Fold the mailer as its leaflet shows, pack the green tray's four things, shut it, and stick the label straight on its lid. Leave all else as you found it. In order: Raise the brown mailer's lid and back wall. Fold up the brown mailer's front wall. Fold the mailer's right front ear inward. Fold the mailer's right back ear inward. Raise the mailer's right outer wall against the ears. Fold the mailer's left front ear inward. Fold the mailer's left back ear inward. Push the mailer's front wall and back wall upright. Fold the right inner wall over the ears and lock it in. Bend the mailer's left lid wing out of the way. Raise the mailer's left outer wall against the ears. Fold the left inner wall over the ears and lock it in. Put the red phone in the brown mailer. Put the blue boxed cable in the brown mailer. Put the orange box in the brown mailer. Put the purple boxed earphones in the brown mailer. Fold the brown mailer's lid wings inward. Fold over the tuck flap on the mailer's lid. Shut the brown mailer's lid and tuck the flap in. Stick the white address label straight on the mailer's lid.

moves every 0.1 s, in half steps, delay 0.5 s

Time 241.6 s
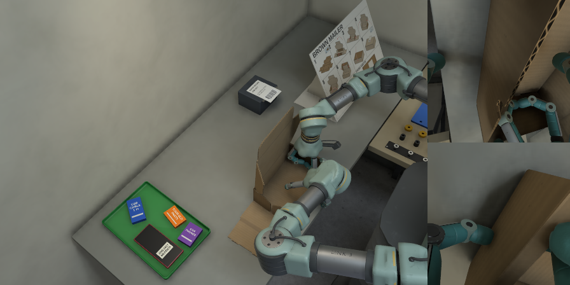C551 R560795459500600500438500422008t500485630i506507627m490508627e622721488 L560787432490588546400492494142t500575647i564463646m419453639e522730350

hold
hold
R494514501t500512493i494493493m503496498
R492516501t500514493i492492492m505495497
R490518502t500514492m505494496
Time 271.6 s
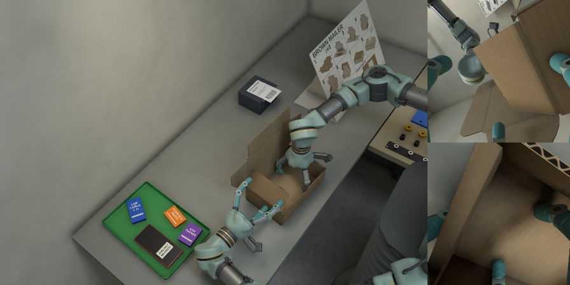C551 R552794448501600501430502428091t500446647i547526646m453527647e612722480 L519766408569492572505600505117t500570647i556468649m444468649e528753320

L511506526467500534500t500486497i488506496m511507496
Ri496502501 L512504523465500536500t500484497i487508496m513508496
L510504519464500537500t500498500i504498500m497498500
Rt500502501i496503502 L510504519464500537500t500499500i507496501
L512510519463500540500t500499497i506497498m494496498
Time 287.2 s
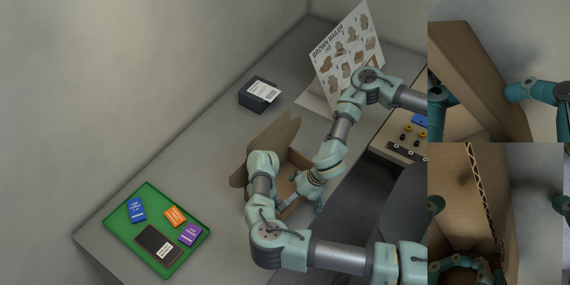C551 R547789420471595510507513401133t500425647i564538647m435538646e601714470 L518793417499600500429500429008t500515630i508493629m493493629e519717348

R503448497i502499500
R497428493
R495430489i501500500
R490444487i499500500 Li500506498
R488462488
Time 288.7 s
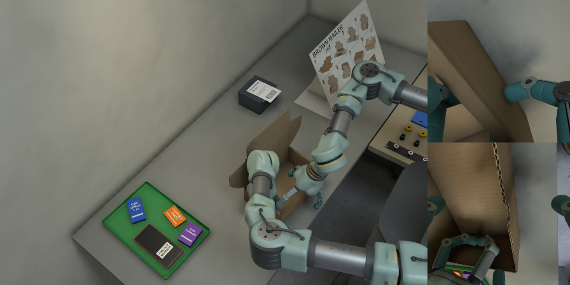C551 R545778418471595510507513401133t500425647i564537647m435538646e599708469 L518793417499600500429500429007t500515631i508494629m493494629e519717348

Lm498506500
hold
R503506501m502498501
R506512504
R507518506
R509524507m503498501
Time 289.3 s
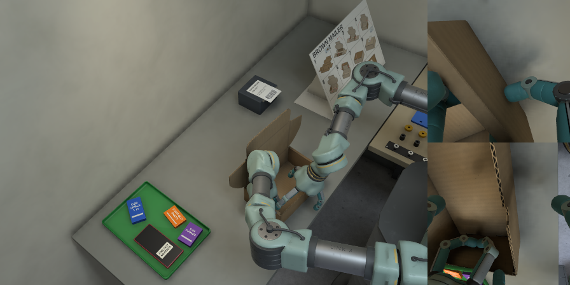C551 R545779418470595510507513401133t500425647i564537647m434538646e600709470 L518793417499600500429499429007t500515631i508494629m493494629e519717348

R508528509
R508532509m508496503
R508534509m511495504
R508536508m515493506
R508538509m519491507
R508538509m523489508
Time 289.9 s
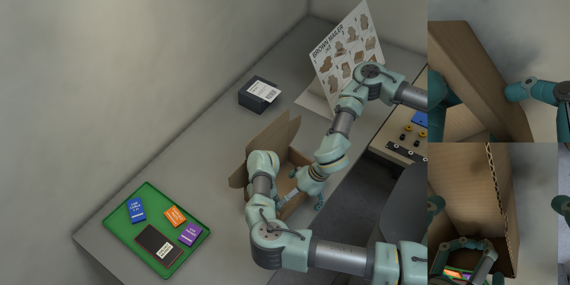C551 R546781418468594509508512401137t500425647i564537647m430540644e601710471 L518793417499600500429499429008t500515631i508494629m493494629e519717348

R510540509m527487509
R510540509m531485510
R510540509m535483511
Rm540481512
Rm544479512
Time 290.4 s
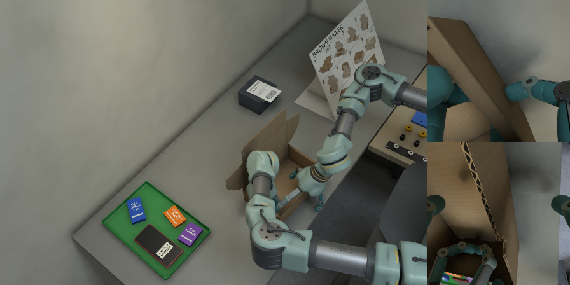C551 R547784419465594507508510401142t500425647i564537647m421544641e603713473 L518793416499600500430499429008t500516631i508494629m492494630e519717348

Rm548478511
Rm552476511
Rm555475510
Rm556474508
Rm555475507 Li500505499m500506498
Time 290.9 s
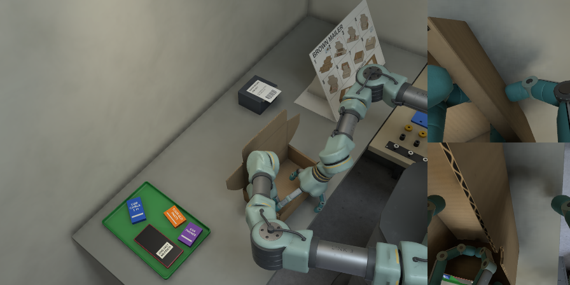C551 R547785420462593505508509401142t500425647i564537647m418545639e605716475 L518793416499600500430499429008t500516631i508494629m492494630e519717348

R506534504m553477506
R499516498513506484500
R490492491511506491500m553478506
R493470494512506493500
R498440496509504496500m508496502e480440484 Li500503499m501504498
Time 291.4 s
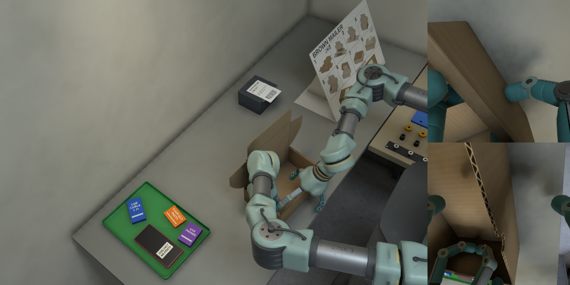C551 R547785420461592504508508401141t500425647i564537647m423542642e606716475 L519793417499600500429499429008t500516631i508494630m492494631e519717348

R526418511498512496500m473511499 Lt500498499i500502499m500502499
R554418525488524497500m466514498 Lt500501500i501500500m499500500
R574424547479536496500m475511496 L506488498500502500500t500503500i502500500m498500500
R587430561475540498500t500504500i498499500m493502497 L510472498t500504500i503499500m496499500
R590438575475526498500t500516500i491495500m506496499 L512430493t500504500i504498500m495498500
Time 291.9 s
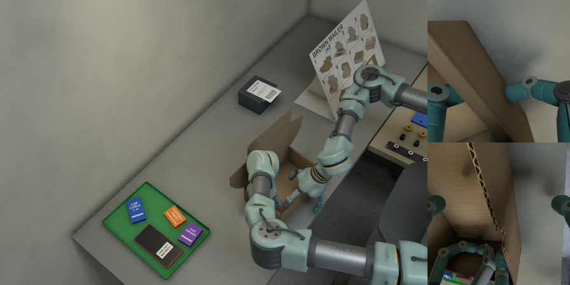C551 R545783419463592508506511401107t500426647i564537647m472522649e604715473 L518793417500600499429500429008t500516631i509494630m492494630e519717348

R590444584479506496500t500517500i490495500 L512390486502502499500t500511502i512494501m487493501
R586452590482490494500t500511500i491495500m509495500 L510380472506508499500t500513503i514493502m486493502
R582458596485482495500i491495500m509495500 L508394457513518501500t500508501i512494502
R576460598487480495500t500501500i491494500m508495500e648488561 L510418441520526500500t500503501m493497501
R573462600487478495500t500503500i497498500m503498500e644486547 L512430430523530499500t500502500i506497502m495497501
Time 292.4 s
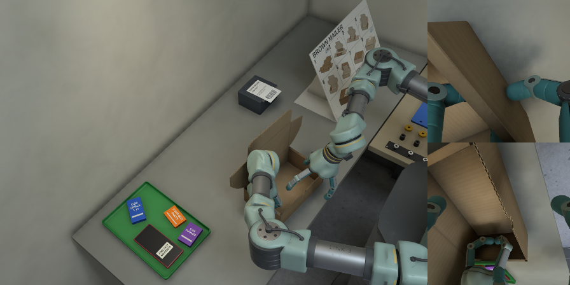C551 R557768426466594505488501401127t500428647i563536647m440535647e611706481 L519791416500600500429500430014t500519631i510493630m490493630e519717348

R573462600487478495500t500505500i496498500m502498500e639484535 L516436419523530497500t500505506i511494512m489494511
R573462600485478495500t500501500i494496500m507496500 L524440407520530496500t500518513i518490514m483490514
R573462600485478495500t500498500i499500500m501500500 L531444398516530496500t500520512i516491511m484491511
R572462598485480495500t500499500i499500500m501500500 L536444391516530496500i511494505m489494505
R555470574490484496500t500512499i486492498m513493498 L538448386514528496500t500507502
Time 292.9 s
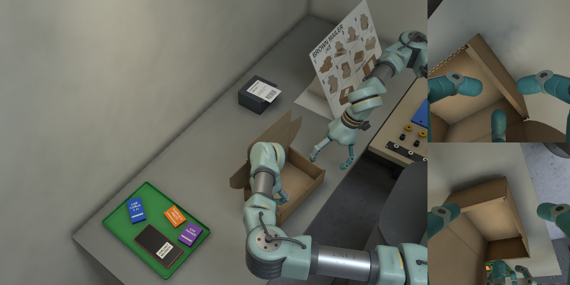C551 R573760444469595492494489401095t500443647i548528647m453527647e638704497 L521771410500600507423504437043t500530633i525485632m475485632e516705338

R534482544t500501499i500500499m499501499 L540448385515528494500t500502500
Rt500501500i502501500 L540450383513528495500
Rt500497500 L540450383513528495500
Rm496502500 L540448383513528495500
L540448385513528495500e562494376
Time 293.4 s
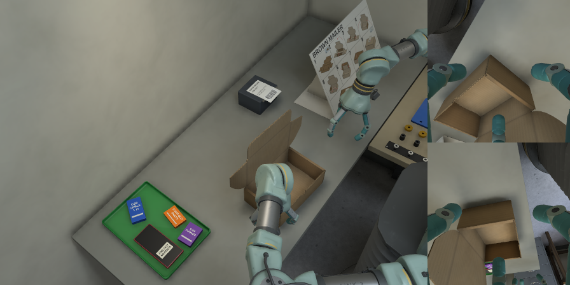C551 R587752464474594478508479402090t500444647i545526647m456526647e666702503 L526760392505598520412513455086t500551647i544474646m456475646e516702312

L532460412511522495500
hold
hold
L503496497
hold
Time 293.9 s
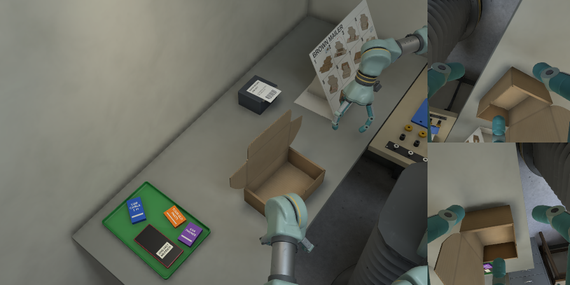C551 R590751467476594476510477403087t500448647i545526647m455526646e671702503 L533750369512595527405520474089t500552647i545474647m455474647e524701285

hold
hold
hold
R503496497 L505496496
hold
